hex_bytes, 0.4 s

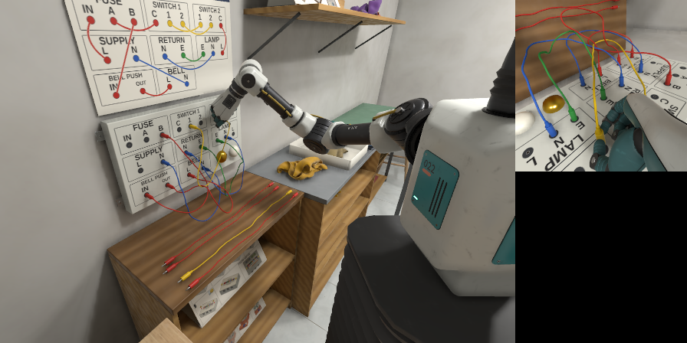R -139 282 953, -39 60 70, -50 50 -71, 2, tips 17 33 107, 18 56 108, 7 45 66, -10 42 58, -21 40 53. Base. Camera 1404, 0 47 88, 100 0 0

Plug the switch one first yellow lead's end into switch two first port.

7C780D84280181E7EDFFF8008008008008008008008007F3800800800800800800800800800
